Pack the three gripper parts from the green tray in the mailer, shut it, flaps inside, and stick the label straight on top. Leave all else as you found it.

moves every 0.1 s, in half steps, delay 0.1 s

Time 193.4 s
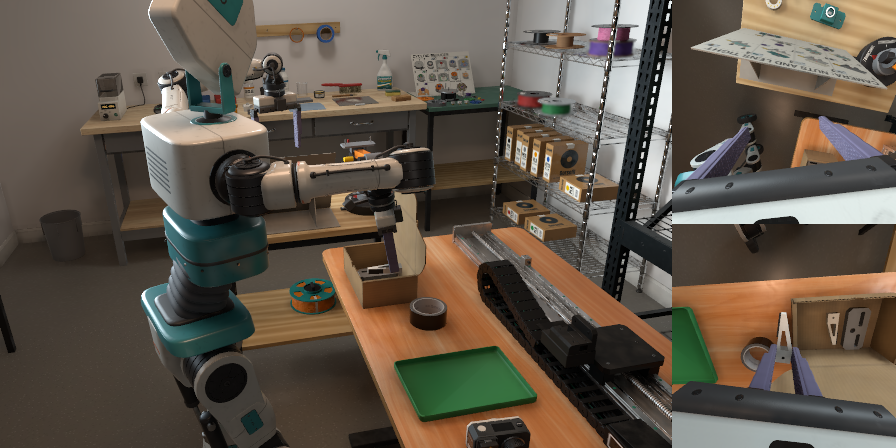C523 R533675588517599500497500600027e533585517 L450622693500600500586500551128e377568683

R513508571502480498500
R516508573502488498500
R511506551
R505502524
R503500506
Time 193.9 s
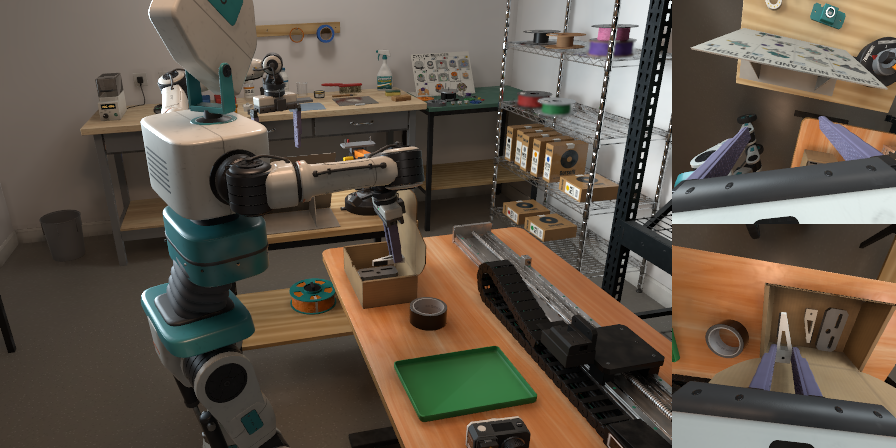C523 R536677605517599503480500598027e530589531 L450622693500600500586500551128e377568684

hold
hold
hold
R500516500
R500536500
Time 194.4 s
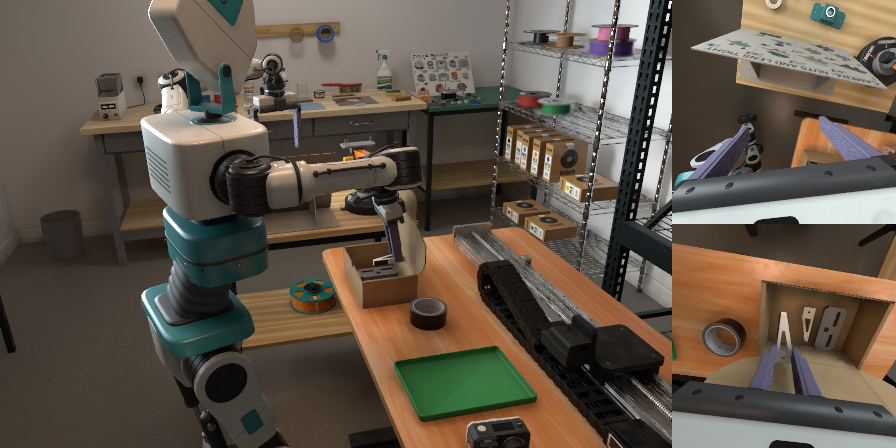C523 R536678606517598504480499598027e530589531 L450622693500600500586500551128e377568684

R500560500
R500576500
R500578500500500500500
R500570500
R500554500
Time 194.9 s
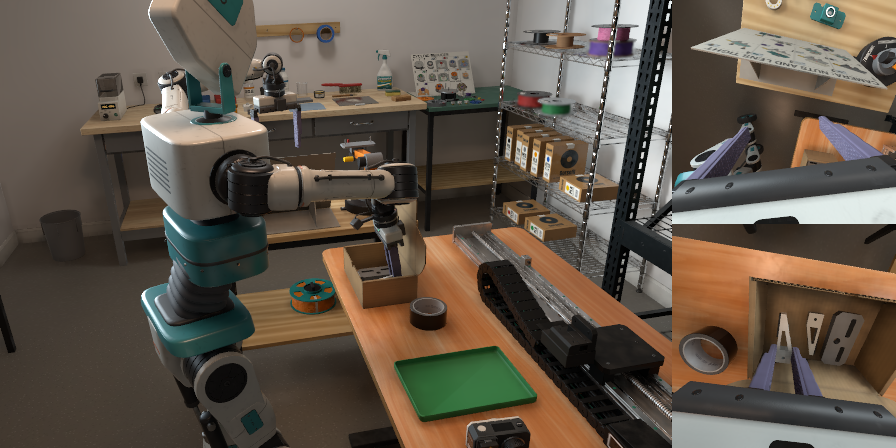C523 R536696606517599503480500598027e528598534 L450622693500600500586500551128e377568684

R498536500
R500520500
R500512500500500500510
R500506500
hold
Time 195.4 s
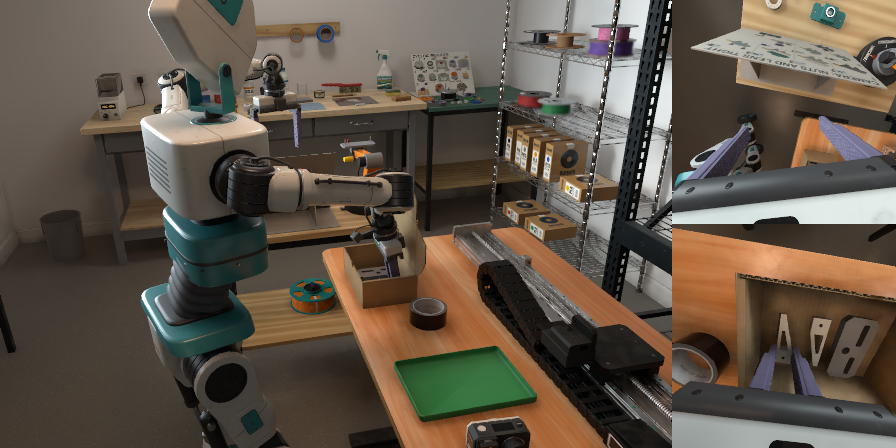C523 R536704606517598503480500598027e526604536 L450622693500600500586500551128e377568684

hold
hold
hold
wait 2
R500480500
R500458500
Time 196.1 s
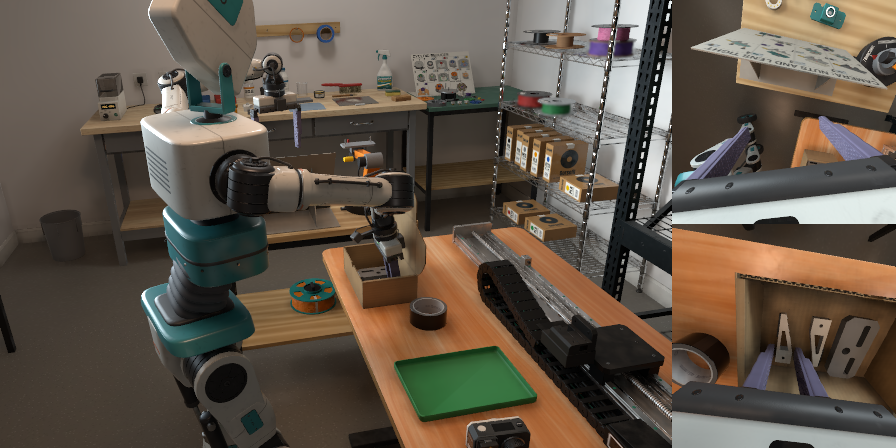C523 R536704606517598504480500598037e526604536 L450622693500600500586500551128e377568684

R500434500
R500416498
R500410500
R500420500
R500442500e503462496
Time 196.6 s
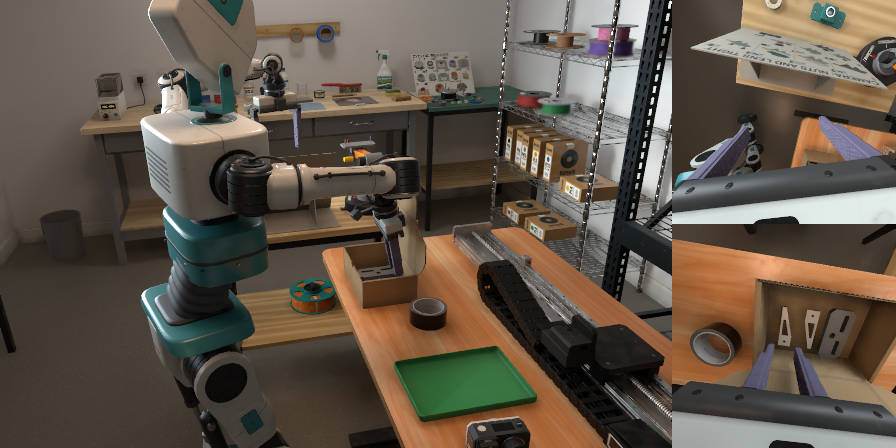C523 R536685606517598504480500598037e529593532 L450622693500600500586500551128e377568684

R500464500
R500484500
hold
hold
hold
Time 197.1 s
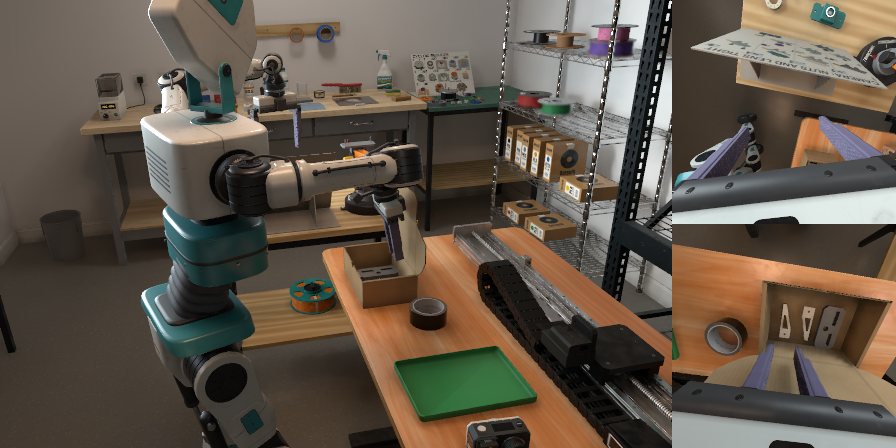C523 R536676606517598504480500598037e530588532 L450622693500600500586500551128e377568684

R499500504 L498500502 B499500498
R499500508500498500500 L494500503500498500500 B498500494
R499500510 L495500505 B498500490
R500500512500498500500 L493500505500498500500 B497500487
R500500518500496500500 L489500508500496500500 B496500484
R499500524500496500500 L483500510500494500500 B496500481
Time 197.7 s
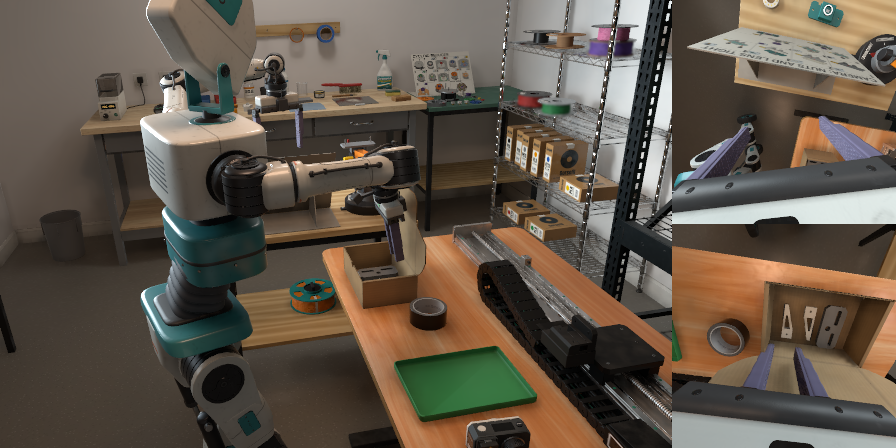C523 R537676604517599503482500598037e528588530 L452622693500600500587500550128e379569684

R498500529500494500500 L480500513500494500500 B496500480
R496500533500492500500 L478500513500494500500 B496500480
R495500535500494500500 L474500514500494500500 B495500480
R493500535502494500500 L472498514500494500500 B495500481
R492500533502492500500 L471500512500494500500 B496500482
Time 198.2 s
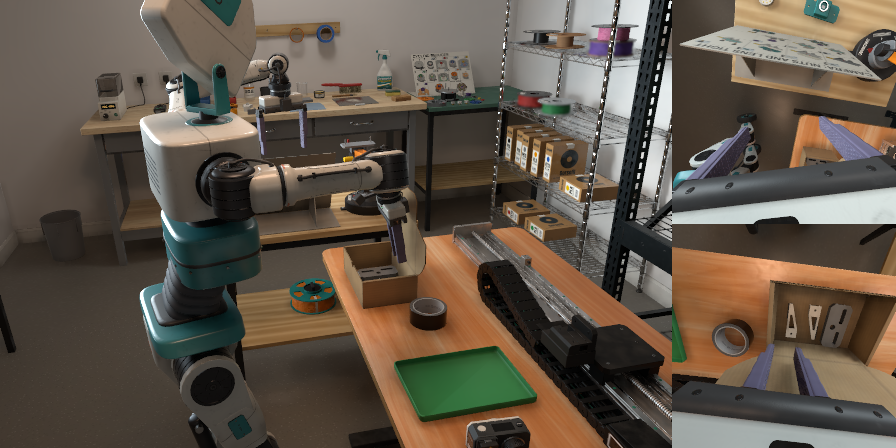C523 R538676602517599502484500599037e521590528 L455622692500600500587500549128e382573685

R494500531500492498500 L473500512500492502500 B497500485
R494500529500494498500 L475500511500494502500 B498500488
R494500527500496500500 L475500511500494500500 B499500492
R495500521500496500500 L479500507
R494500517500496500500 L483500506500496500500
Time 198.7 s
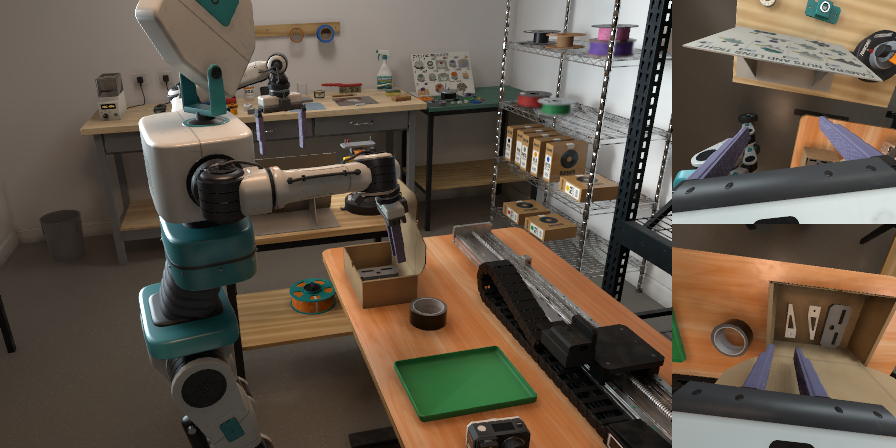C523 R537676603517599503483500599037e516591529 L454622692500600500587500549128e382578686

R494500513 L486500504
R497500508500498500500 L492500501
L496500501
R500500500
hold
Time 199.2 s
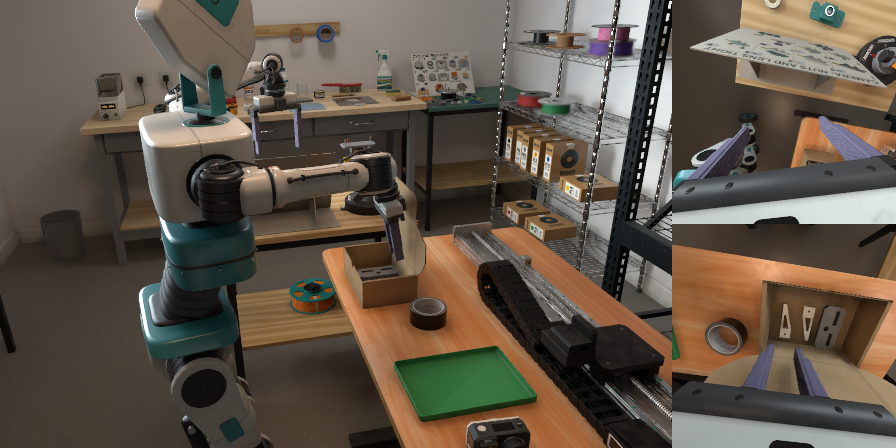C523 R536676606517599503480500598037e514591532 L450622693500600500586500551128e380580685

hold
R500500500 L502500500500502500460
L509504493500516500460
R498500500500502500493 L520508485500532500460
R494494497500508500500 L534510479500552500460
R487486496500514502500 L545514474500568500460
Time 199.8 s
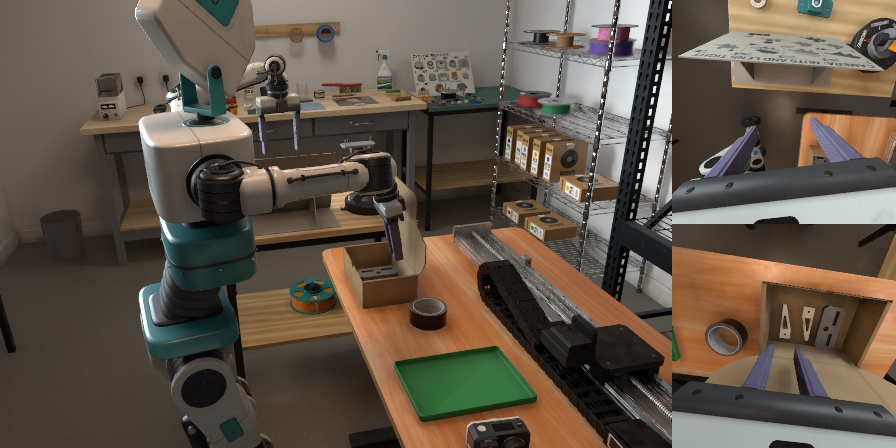C523 R536676606517599503482500598037e514591531 L454623691500600500594500535085e381579686

R481476492500524502500 L555516471500580500460
R474468489502532502500 L563518469500588498473e551468501
R474466485502536502500 L568520469500590498500e554466499
R478466483500536502500 L570520468500590498500e558468496
R481464480501536504500 L572520468500592498500
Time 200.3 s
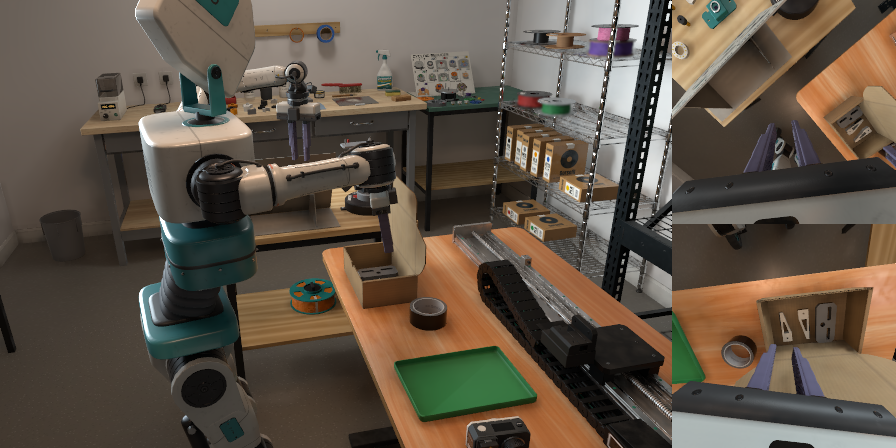C523 R530668603516599500509499600030e515587529 L470628683500600500590500456030e394571686

R485462478501536504500 L573520470500592498500
R489464475501536504500 L572520468500590500500
R495464474500536502500 L573520470500590498500
R501464474502536502500 L573520472500592498500
R504466473502534502500 L573520472500592498500e572496480
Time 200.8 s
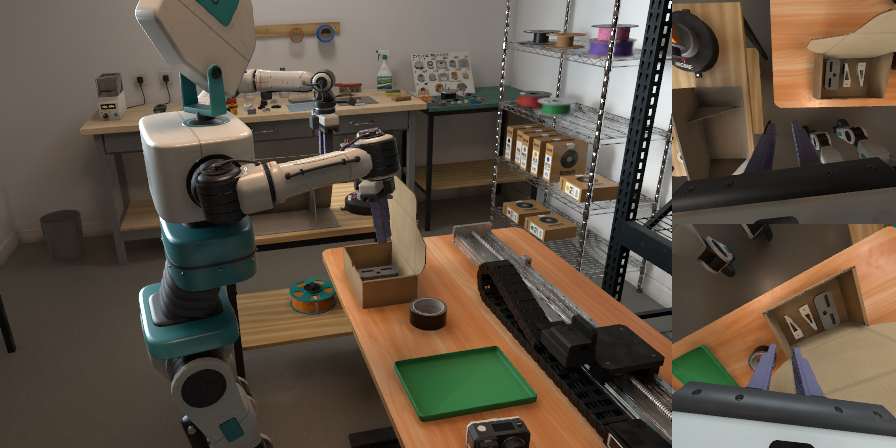C523 R527658596513599496543498590030e517581525 L490633674500600500524500403030e414566684

R510468472501534504500 L575522472500592498500
R517470474501536504500 L573522472500592498500
R523472475500536502500 L575522474500590498500
R527476476500536502500 L575522476500590498500
R534480479500536502500 L571522476500586498500
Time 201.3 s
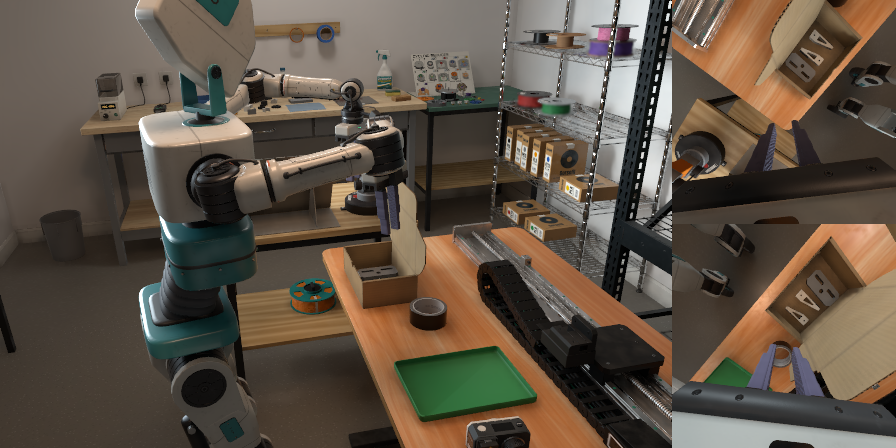C523 R531649589509599494571498571030e518576519 L511639666500600500440500420030e435568677

R538484483502534502500 L568522479502578498500
R541490488502534502500 L562520484502566498500
R544496494500536502500 L557518486500554500500
R544502500500536502500 L549518489504540501500
R543506504502534502500 L543516492508526499500
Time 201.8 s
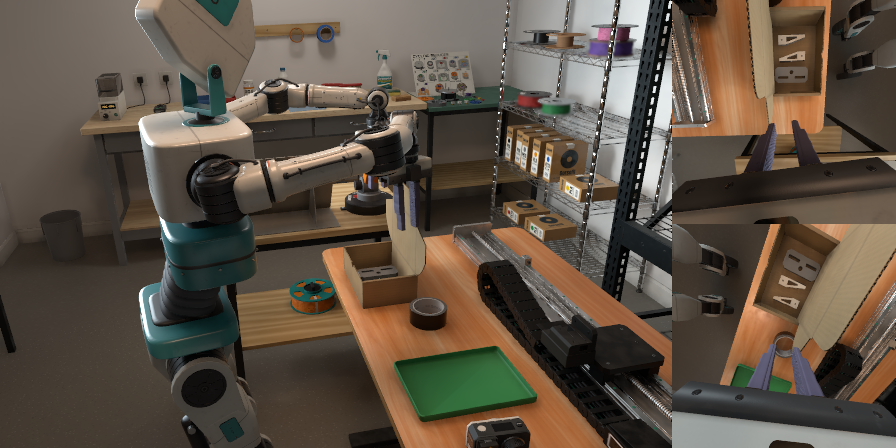C523 R542646586504600493591499542030e518576518 L528645661499600500404499472030e452574665

R539508507502532502500 L534510496508514499500
R531506508502526500500 L526508499508504501500
R519504506500516500500 L516506500506500501500
R508502503 L508504499
L504502501502500500500
